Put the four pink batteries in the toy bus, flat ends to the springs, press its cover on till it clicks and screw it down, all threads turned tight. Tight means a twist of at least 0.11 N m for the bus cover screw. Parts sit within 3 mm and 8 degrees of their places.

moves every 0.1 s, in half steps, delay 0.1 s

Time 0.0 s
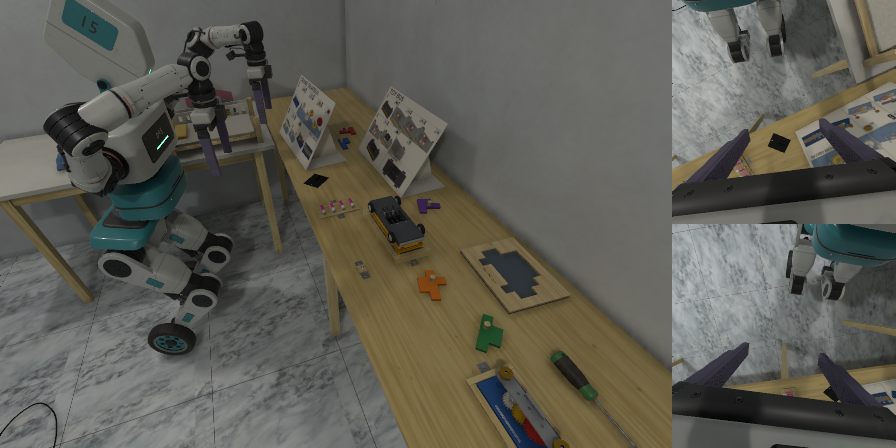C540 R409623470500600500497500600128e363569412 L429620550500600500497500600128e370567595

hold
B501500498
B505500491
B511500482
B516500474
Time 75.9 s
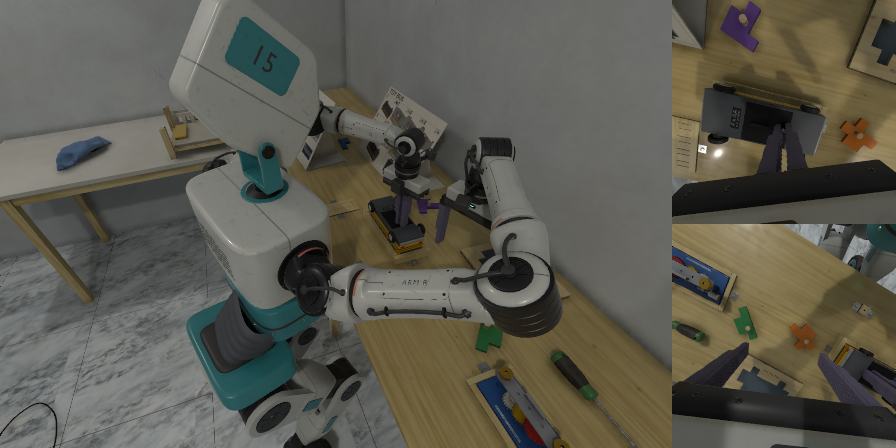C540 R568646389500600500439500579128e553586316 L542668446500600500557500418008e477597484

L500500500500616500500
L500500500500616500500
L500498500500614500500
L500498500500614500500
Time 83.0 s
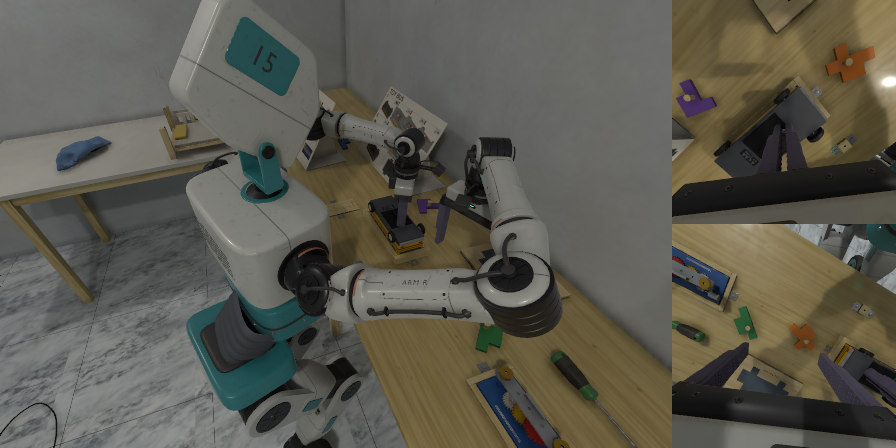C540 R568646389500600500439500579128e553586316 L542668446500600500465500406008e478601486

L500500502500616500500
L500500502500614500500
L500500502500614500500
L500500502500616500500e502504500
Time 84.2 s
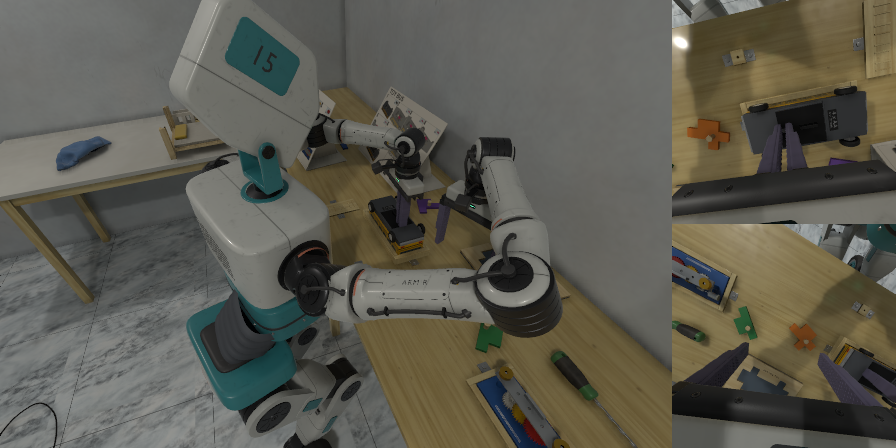C540 R568646389500600500439500579128e553586316 L542668446500600500483500599008e479608487

L500500500500578500510
L500500500500546500507
L500500500500516500500
hold
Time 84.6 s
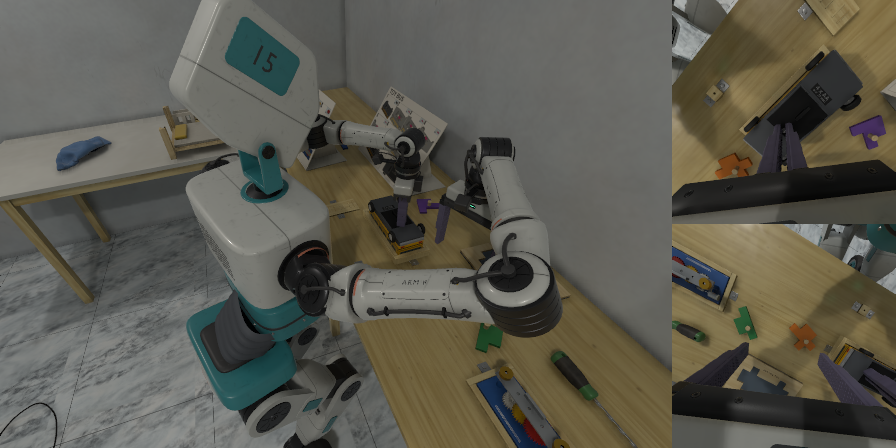C540 R568646389500600500439500579128e553586316 L542668447500600500531500595013e479609487

L500500500500500500500
hold
hold
hold
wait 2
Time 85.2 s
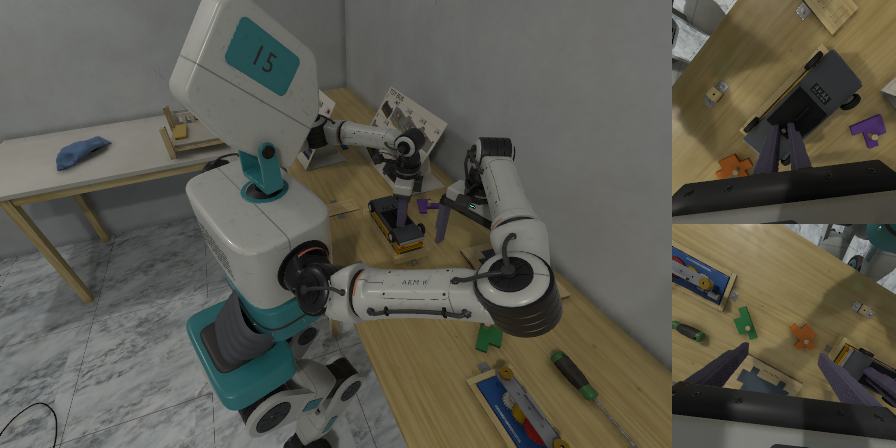C540 R568646389500600500439500579128e553586316 L542668447500600500531500595015e479609487

hold
L500500500500482500500
L500500500500458500500
L500498500500426500500
L500498500500400500500
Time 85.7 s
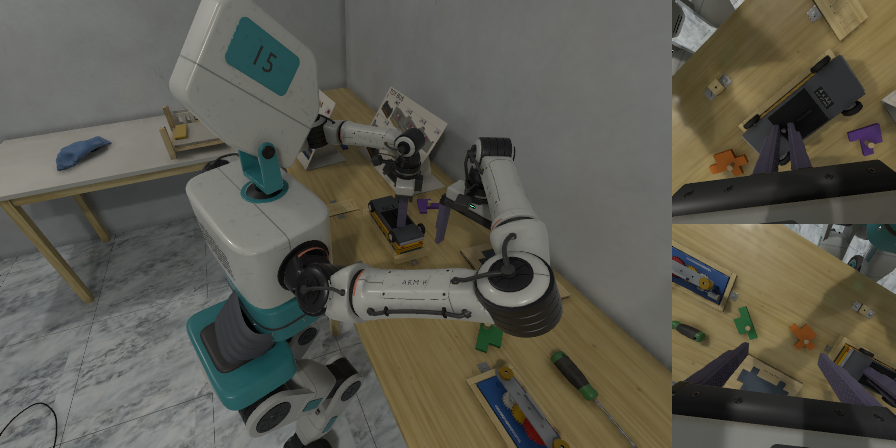C540 R568646389500600500439500579128e553586316 L542668447500600500516500599015e479609487

L500500500500388500500
L500502500500386500500e498486498
L500500500500386500500
L500498500500386500500
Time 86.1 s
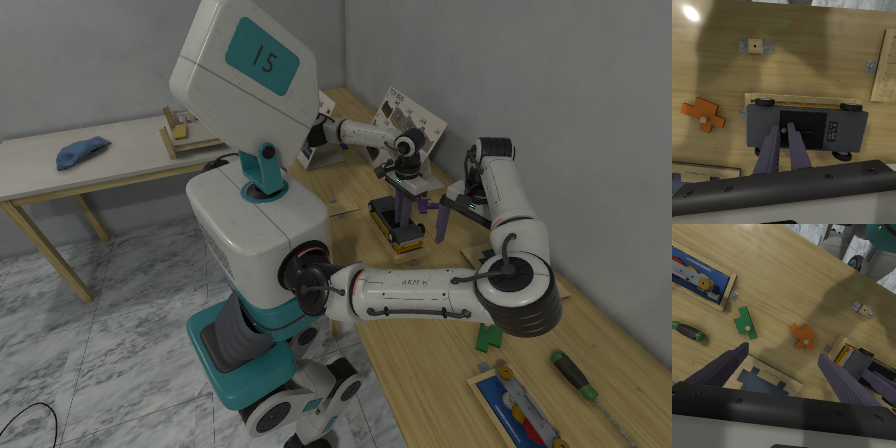C540 R568646389500600500439500579128e553587316 L542668447500600500440500580015e479607486

L500500500500384500500
L500500500500384500500
L500500500500386500500
L500500500500386498500
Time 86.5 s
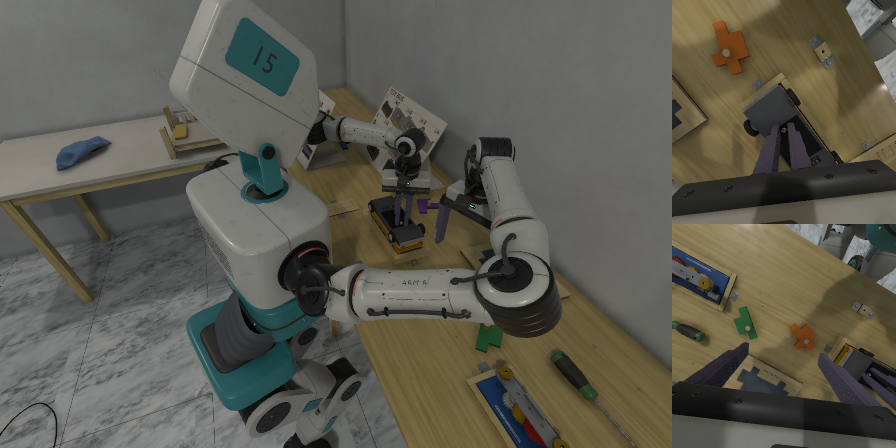C540 R568646389500600500439500579128e553587316 L542668447499600501400499505015e478604486

L500500500500386498500
L500500500500384500500
L500498500500384500500
L500498500500386500500
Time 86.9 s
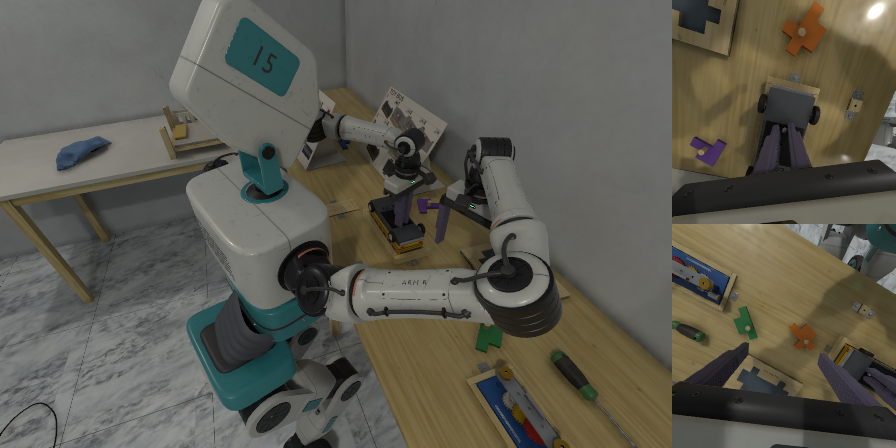C540 R568646389500600500439500579128e553587316 L542668447500600500432500427015e478602486

L500500500500386500500
L500500500500384500500e496480496
L500500500500384498500
L500500500500386498500
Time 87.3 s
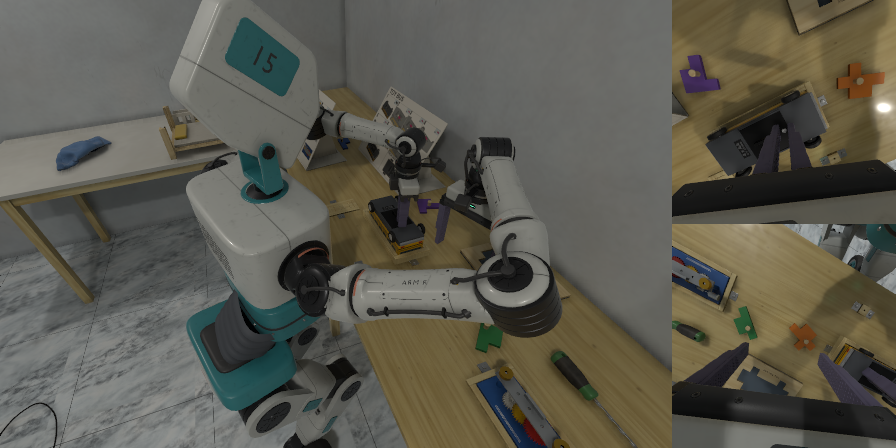C540 R568646389500600500439500579128e553586316 L542668447499600500512500401015e478599485

L500500500500386500500
L500498500500386500500
L500500500500386500500
L500500500500386500500
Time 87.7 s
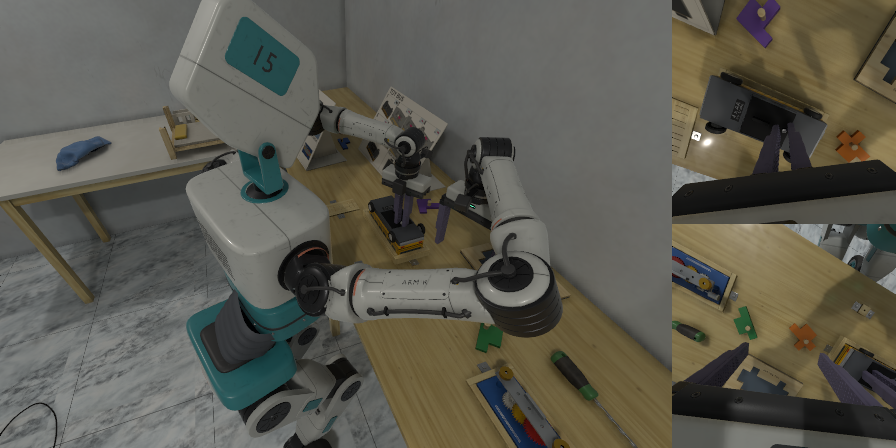C540 R568646389500600500439500579128e553586316 L542668447500600500584500445015e477595484

L500500500500396500500
L500500498500414500485
L500500500500448500500
L500500500500480500500
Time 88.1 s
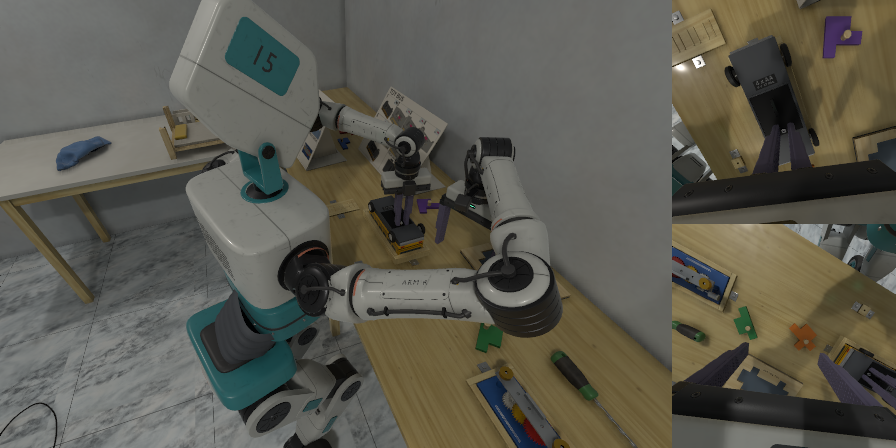C540 R568646389500600500439500579128e553586316 L542668447500600500598500519015e476592482

hold
hold
hold
hold
L500500500500518500500
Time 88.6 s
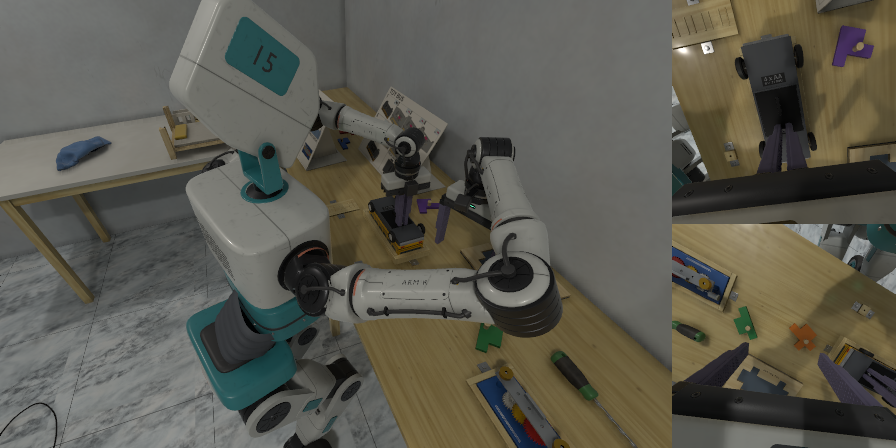C540 R568646389500600500439500579128e553586316 L542668447500600500596500527008e476592482

L500500500500542500500
L500500500500574500500
L500498500500600500500
L500498500500612500500
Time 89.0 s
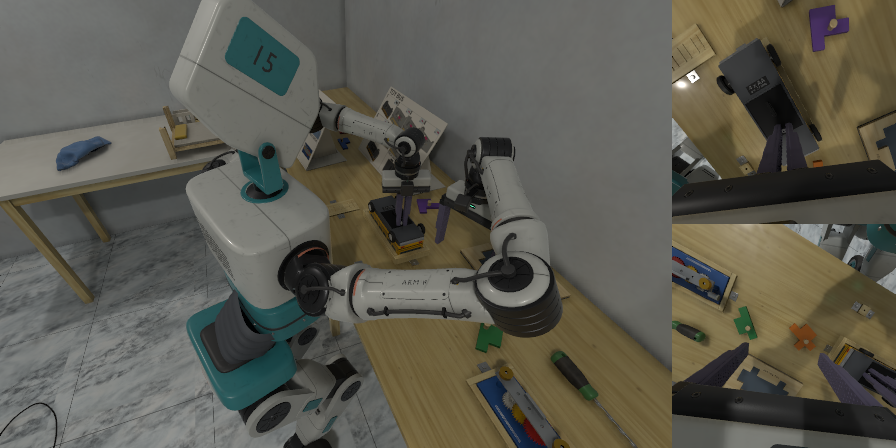C540 R568646389500600500439500579128e553586316 L542668447500600500599500486008e476593483

L500498500500614500500
L500498500500614500500
L502498500500614500500
L500498500500614500500e502508502
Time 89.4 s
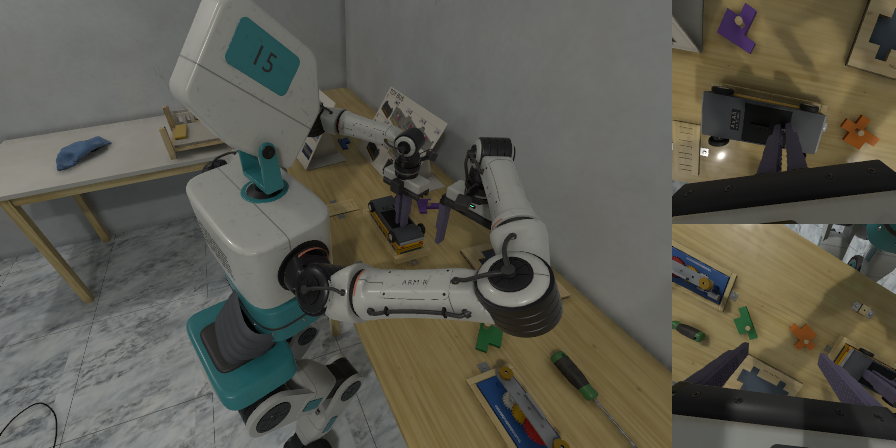C540 R568646389500600500439500579128e553586316 L542668447500600500553500416008e477598485

L500498500500616500500
L500498500500616500500
L500498500500614500500
L500498500500614500500
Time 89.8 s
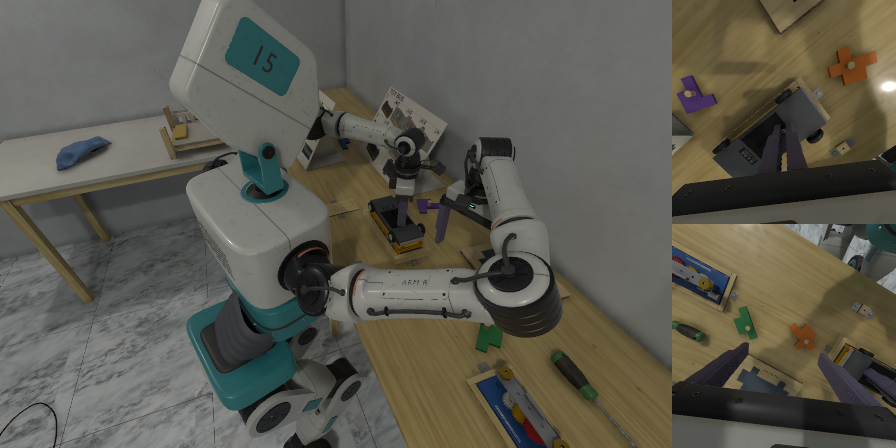C540 R568646389500600500439500579128e553586316 L542668446500600500460500409008e478601486

L500498500500616500500
L500498500500616500500
L500498500500614500500
L500498500500614500500
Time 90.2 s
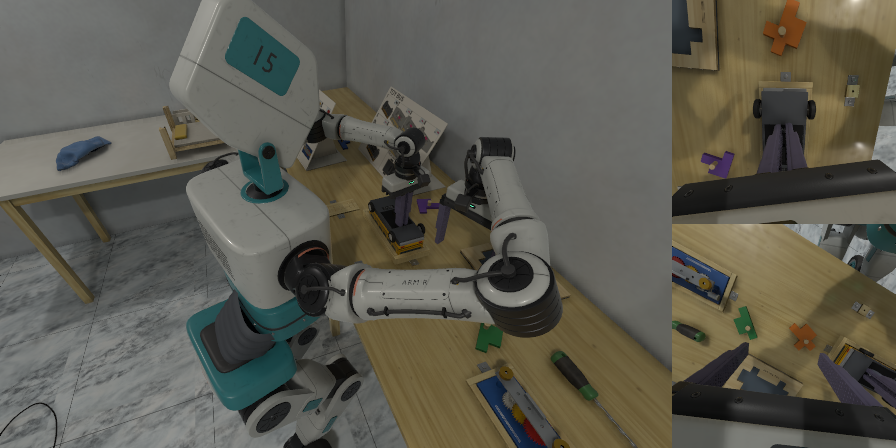C540 R568646389500600500439500579128e553586316 L542668446500600500407500462008e478603486

L500498500500616500500
L500498500500616500500
L500498500500614500500
L500498500500614500500
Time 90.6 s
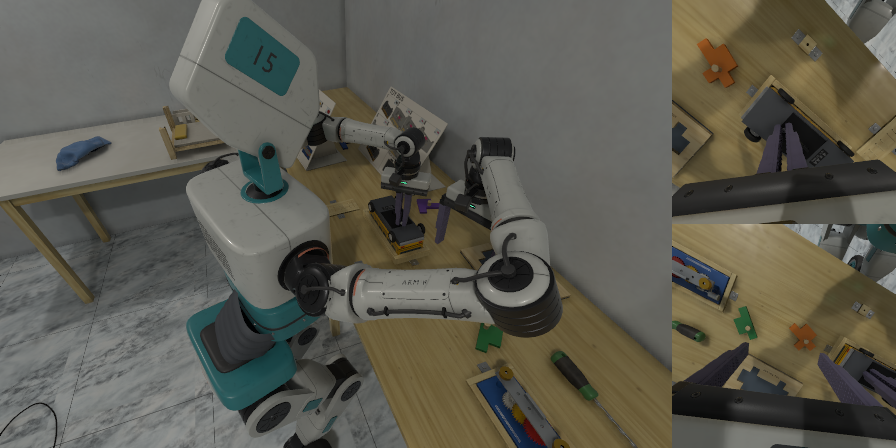C540 R568646389500600500439500579128e553586316 L542668446500600500412500547008e478606487

L500498500500614500500
L500498500500616500500
L500498500500614500500
L500498500500602500500
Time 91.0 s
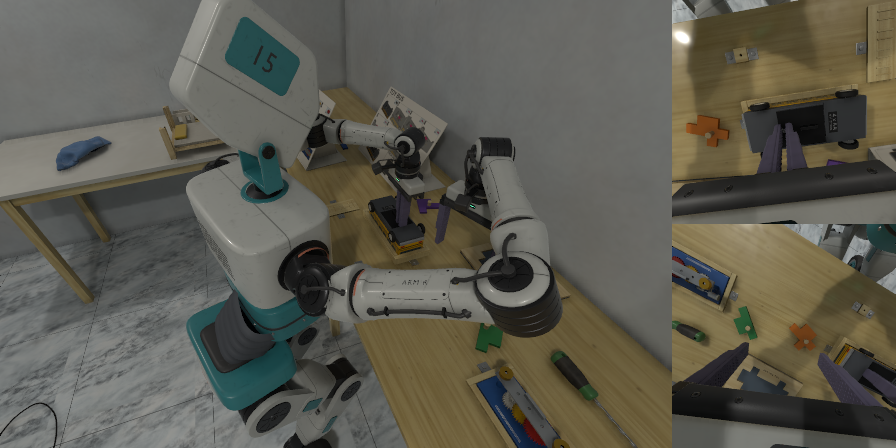C540 R568646389500600500439500579128e553586316 L542668447500600499479500598008e479608487

L500498500500586500510
L500498500500554500507
L500498500500522500500
hold
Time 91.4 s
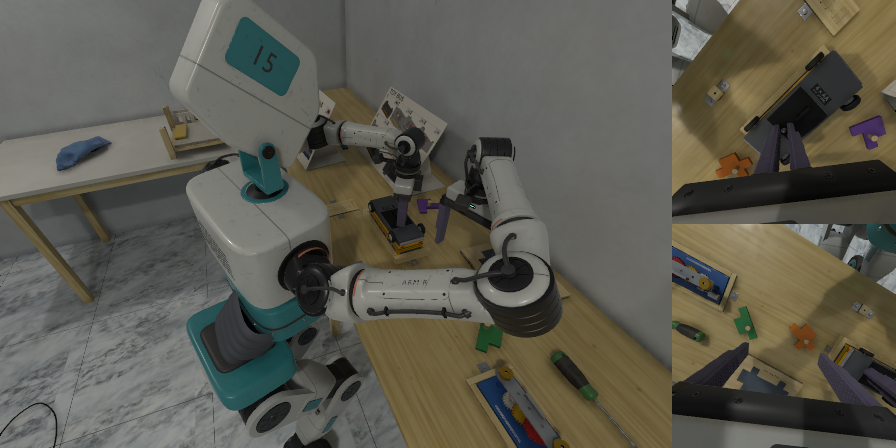C540 R568646389500600500439500579128e553586316 L542667447500600499531501595018e479609487

hold
hold
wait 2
L500500500500482500500
L500500500500458500500
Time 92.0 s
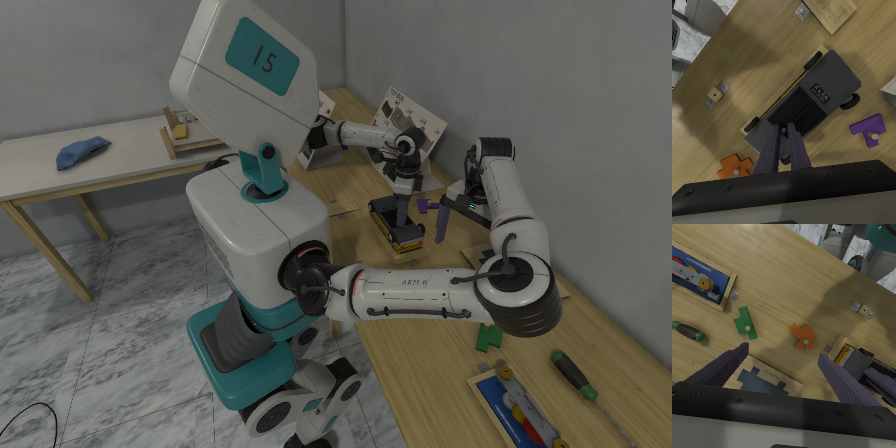C540 R568646389500600500439500579128e553586316 L542667447500600499530501595015e479609487

L500500500500426500500e498488500
L500500500500400500500
L500500500500388500500
L500502500500386500500
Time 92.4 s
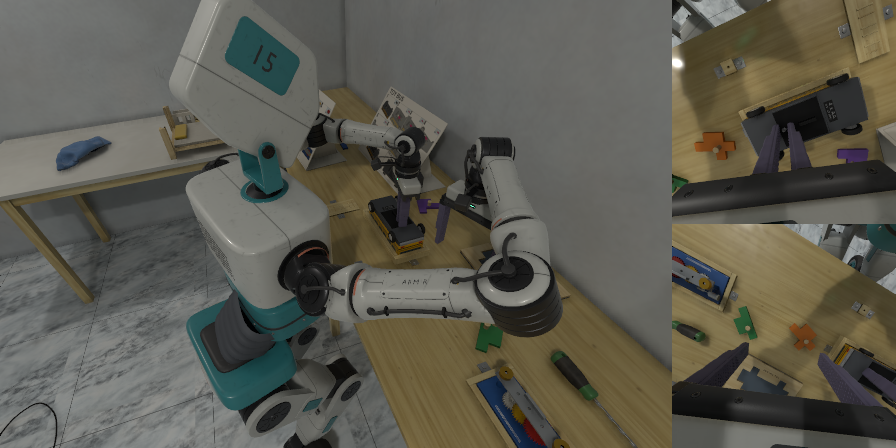C540 R568646389500600500439500579128e553586316 L542667446500600500480500598015e479607487

L500500500500386500500
L500500500500384500500
L500500500500384500500
L500500500500386500500
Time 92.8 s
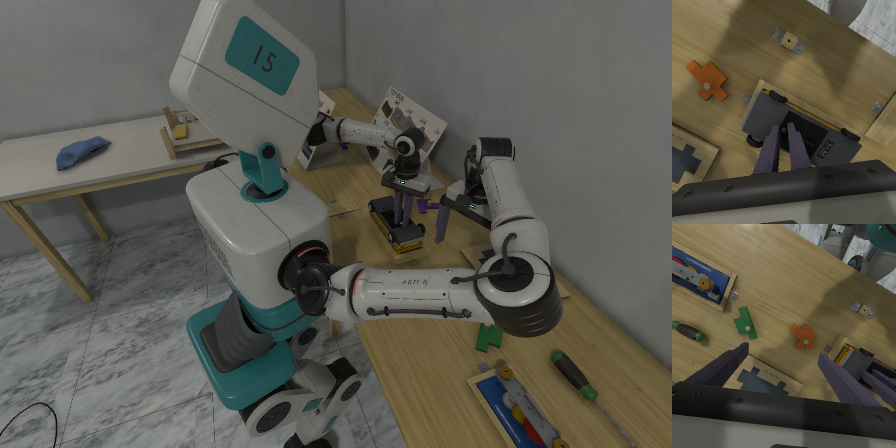C540 R568646389500600500439500579128e553586316 L542668447500600500412500548015e478606487

L500500500500386500500
L500500500498384500500
L500500500498384500500
L500500500500386500500e498482496
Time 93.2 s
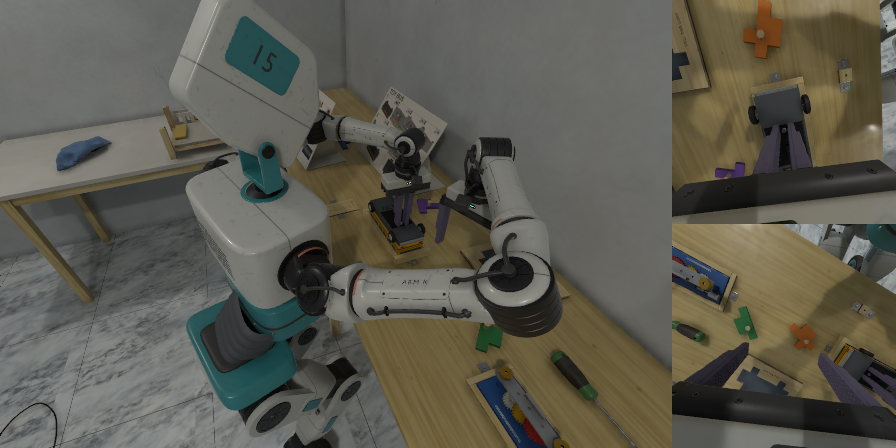C540 R568646389500600500439500579128e553586316 L542668446500600500407500463015e478604486

L500500500500386500500
L500500500500384500500
L500500500500384500500
L500500500500386500500
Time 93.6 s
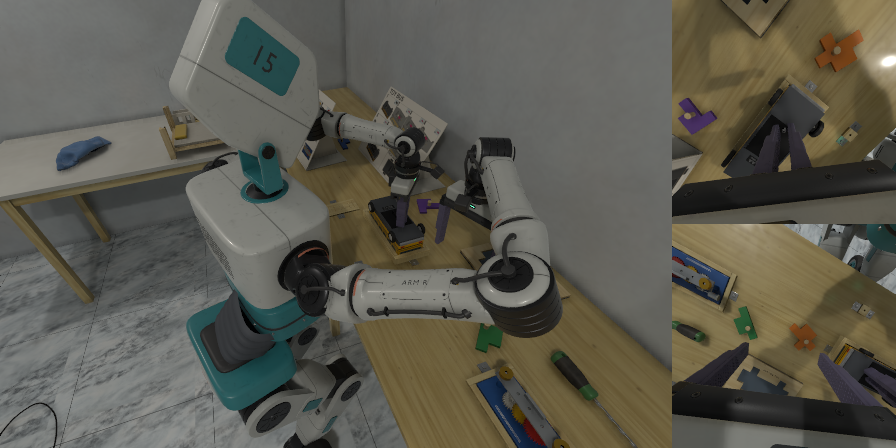C540 R568646389500600500439500579128e553586316 L542668447500600500468500405015e478601486

L500500500500386500500
L500500500500386500500
L500500500500386500500
L500500500500384500500
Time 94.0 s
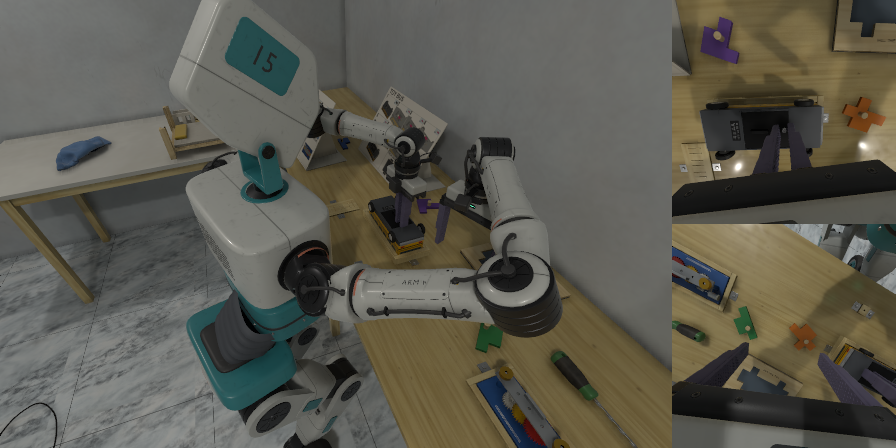C540 R568646389500600500439500579128e553586316 L542668447500600500552500415015e477598485

L500500500500384500500
L500500500500386500500e497476490
L500500500500392500500
L500500500500406500485
